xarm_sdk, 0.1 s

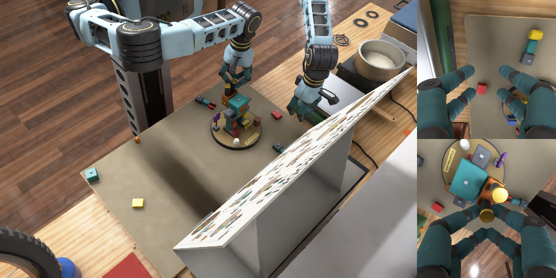R 360 56 1056, -2 -2 -100, -85 -53 3, 9, tips 18 -12 130, 19 13 130, -19 6 128, -19 -5 128. L 553 171 986, 0 0 -100, 3 -100 0, 31, tips 19 24 131, 19 -24 131, -19 -23 131, -19 23 131. Base. Camera 853 -526 1796, -42 40 -81, 67 74 2
right.set_servo_cartesian([360.0, 55.7, 1056.3, 178.4, -0.3, -57.8])
right.set_gripper_position(66)
right.move_thumb(18.2, -12.2, 129.9)
right.move_index(18.6, 12.7, 130.4)
right.move_middle(-18.6, 5.5, 127.9)
right.move_ring(-18.6, -5.0, 127.8)
left.set_servo_cartesian([553.2, 170.9, 985.8, 179.9, 0.1, 2.0])
left.set_gripper_position(237)
left.move_thumb(18.9, 23.7, 130.9)
left.move_index(18.6, -23.6, 131.0)
left.move_middle(-18.6, -23.3, 131.0)
left.move_ring(-18.6, 23.3, 130.8)
base.move(0.0, 0.0, 0.0)

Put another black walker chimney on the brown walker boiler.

right.set_servo_cartesian([361.0, 55.9, 1057.5, 178.4, -0.3, -57.8])
right.set_gripper_position(96)
right.move_thumb(18.2, -15.2, 129.9)
right.move_index(18.6, 15.7, 130.4)
right.move_middle(-18.6, 8.5, 127.9)
right.move_ring(-18.6, -8.0, 127.8)
left.set_servo_cartesian([553.5, 170.7, 985.3, 179.9, 0.1, 2.0])
left.set_gripper_position(236)
left.move_thumb(19.0, 23.6, 130.9)
left.move_index(18.6, -23.5, 131.1)
left.move_middle(-18.6, -23.5, 131.0)
left.move_ring(-18.6, 23.4, 130.6)
base.move(-0.1, -0.1, 0.0)
